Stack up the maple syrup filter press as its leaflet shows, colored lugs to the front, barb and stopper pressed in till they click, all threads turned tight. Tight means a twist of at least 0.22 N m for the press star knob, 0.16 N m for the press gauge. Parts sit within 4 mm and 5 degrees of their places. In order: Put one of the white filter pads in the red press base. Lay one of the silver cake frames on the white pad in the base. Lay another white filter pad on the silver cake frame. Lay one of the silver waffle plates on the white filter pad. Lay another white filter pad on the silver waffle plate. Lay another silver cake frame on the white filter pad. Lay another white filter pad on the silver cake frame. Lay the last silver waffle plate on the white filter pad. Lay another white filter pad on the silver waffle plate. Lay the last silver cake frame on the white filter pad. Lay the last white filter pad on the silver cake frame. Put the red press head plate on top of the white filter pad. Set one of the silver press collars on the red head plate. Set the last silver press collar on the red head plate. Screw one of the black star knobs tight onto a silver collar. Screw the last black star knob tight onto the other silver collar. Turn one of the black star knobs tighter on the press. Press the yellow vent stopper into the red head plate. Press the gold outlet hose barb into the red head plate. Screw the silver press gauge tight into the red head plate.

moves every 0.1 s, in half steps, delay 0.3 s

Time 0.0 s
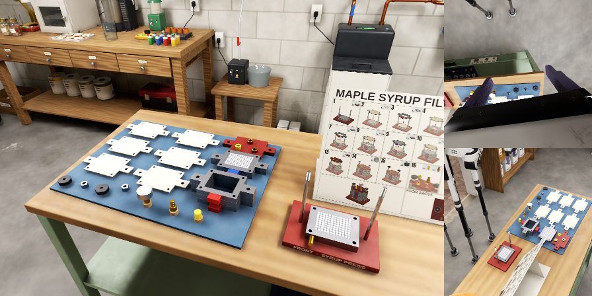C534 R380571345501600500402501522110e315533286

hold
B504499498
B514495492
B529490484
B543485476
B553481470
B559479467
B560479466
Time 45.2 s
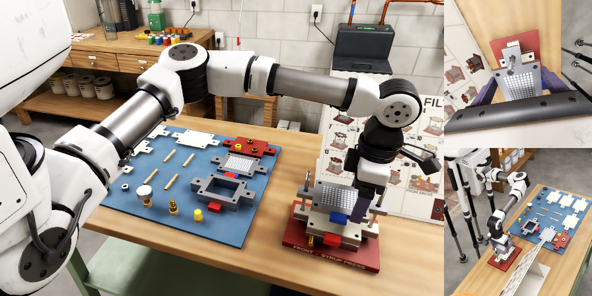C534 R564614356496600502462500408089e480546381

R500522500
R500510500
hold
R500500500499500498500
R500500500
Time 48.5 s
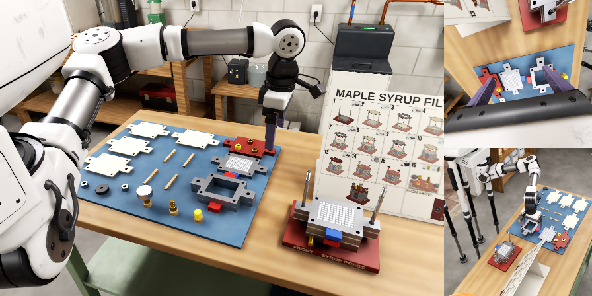C534 R527597402498600501461500408099e440540392

R429532589
R428532587
R430532586500500500500
R430532586
R428532587
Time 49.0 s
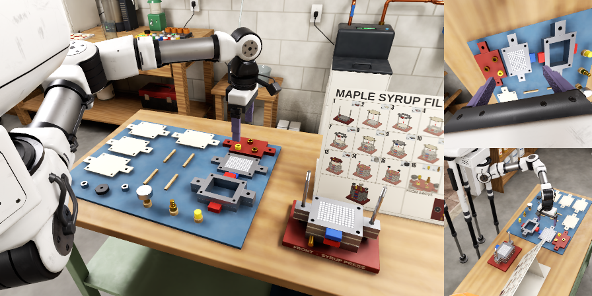C534 R509606424499600500462500408099e426546393

R428532587500500500500
R429532584
R434536580
R441544572
R455546554
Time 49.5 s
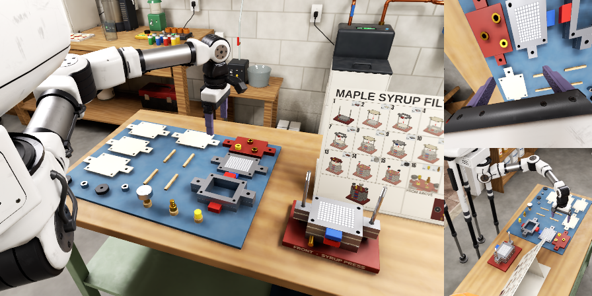C534 R491614446499600500462499408099e419552394

R473542532
R489530514
hold
R500504500
hold
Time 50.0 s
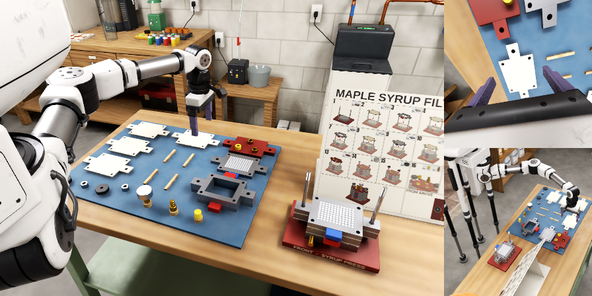C534 R479625460500600500462500407099e418560395

hold
R502520499
R503538501499500498500
R501546502
R501540502
R500536500
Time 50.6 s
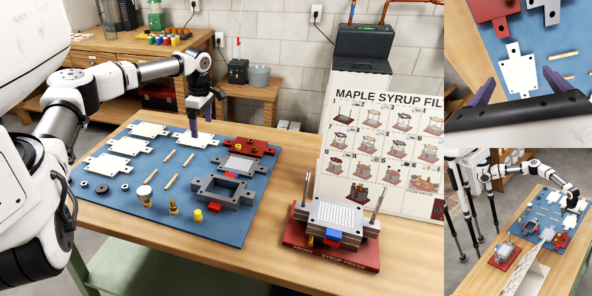C534 R479626460499600500462500407099e418561395

R500530500
R498520501
hold
hold
hold
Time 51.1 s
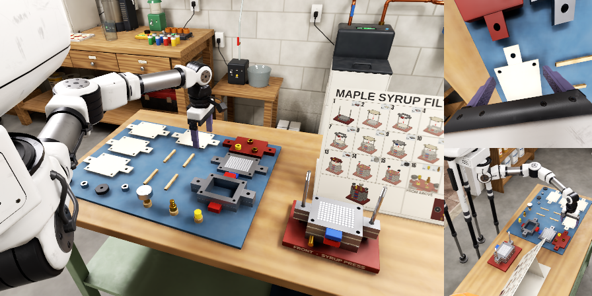C534 R480636460500600500462500407099e419566395

R500500500500500500481
hold
hold
hold
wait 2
R500496500
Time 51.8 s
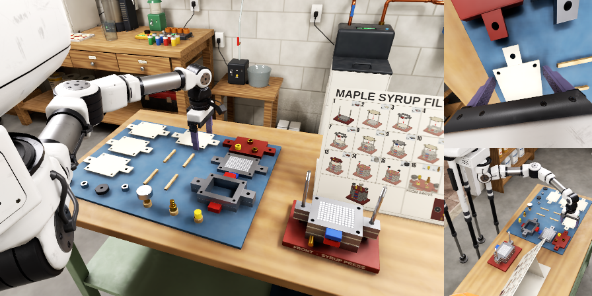C534 R480637460500600500462500408096e419567395

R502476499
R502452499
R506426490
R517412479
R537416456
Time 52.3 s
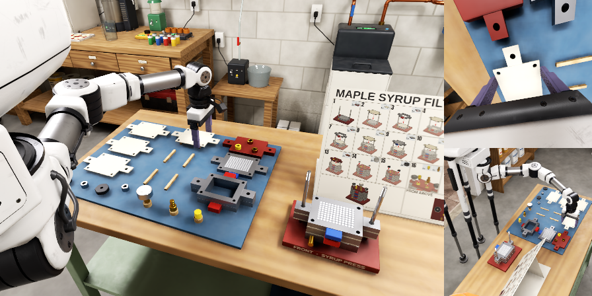C534 R480634460500600500462500408089e419566395

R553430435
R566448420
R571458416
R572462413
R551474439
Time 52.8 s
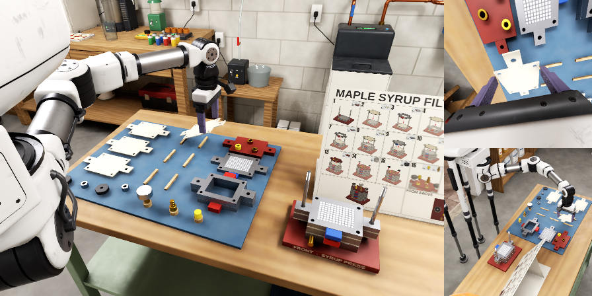C534 R488615450500600500462500408086e418555394

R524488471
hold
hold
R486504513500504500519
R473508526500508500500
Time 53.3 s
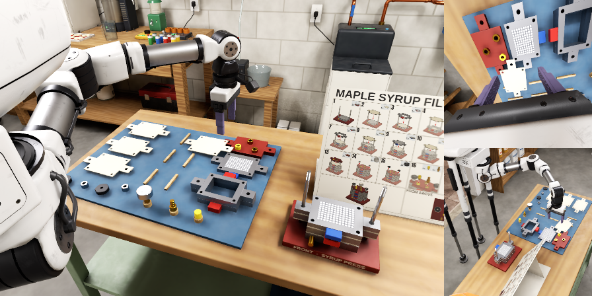C534 R500609436500600500462500408080e420550393

R455522545500512500500
R450534552500514500500
R452550549
R464558537500504500500
R479554521
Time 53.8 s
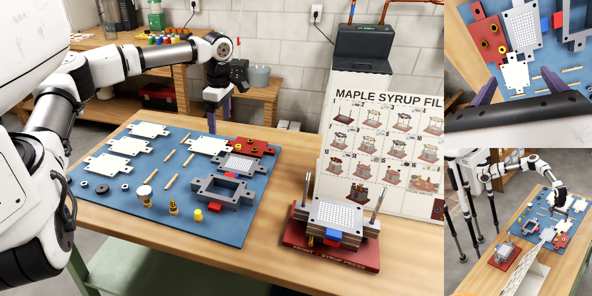C534 R493612442500600500456500410098e418551393

R491540509
R498522501
hold
hold
hold
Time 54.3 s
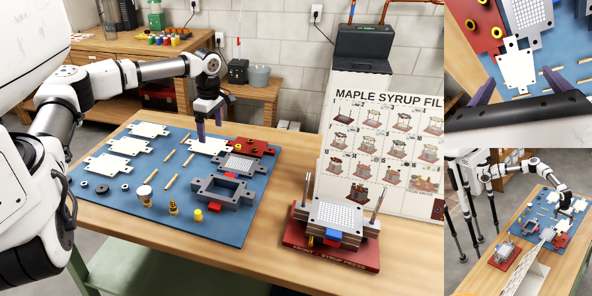C534 R487624449500600500454500411099e416558394

R503518501501500493500
R505538502499500485500
R505548502499500485500
R505542502
R504536500
R502530499
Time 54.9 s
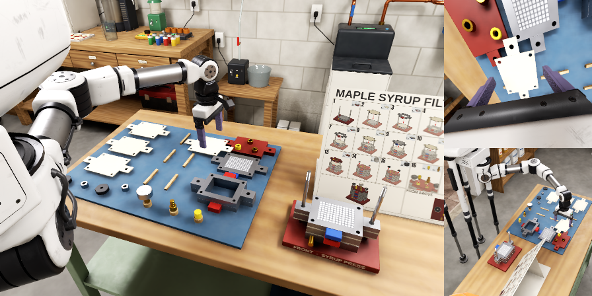C534 R488629449506600500454503411099e414561394

R502520499
hold
hold
hold
R498500501500500500481
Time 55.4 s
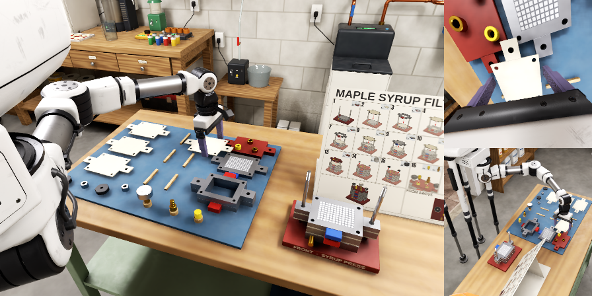C534 R489636449508600500454504411099e413566394

hold
hold
hold
hold
hold
hold
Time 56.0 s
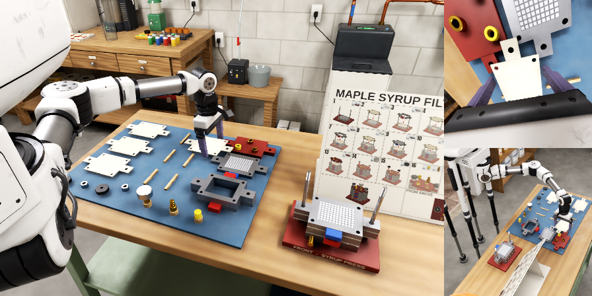C534 R488636449508600500454504411093e413566394

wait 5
R500488500
R500466500
R505440496
R510418489
R524412471
R541418450
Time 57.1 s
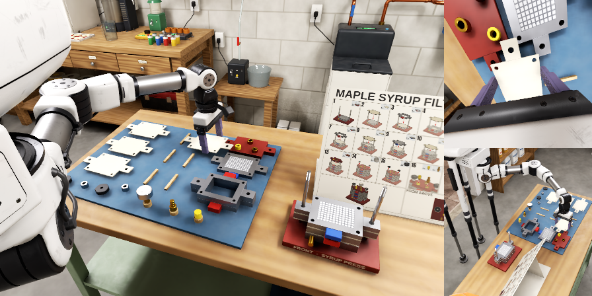C534 R488632449508600500454504411089e413565394

R556434432500498500500
R565446423499498503500
R567456418499498503500
R569458417499498503500
R566456416
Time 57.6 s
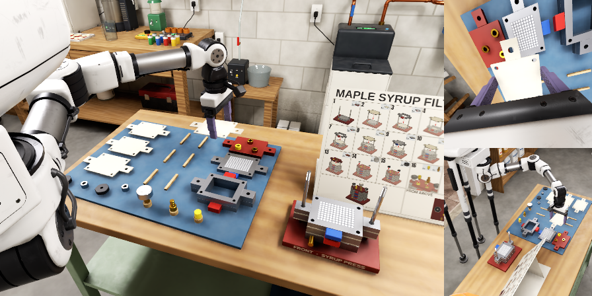C534 R497613438508600501455504411089e414554393

R566456416499498503500
R567458418499496503500
R569458417
R568460415499498503500
R570464414501498502500
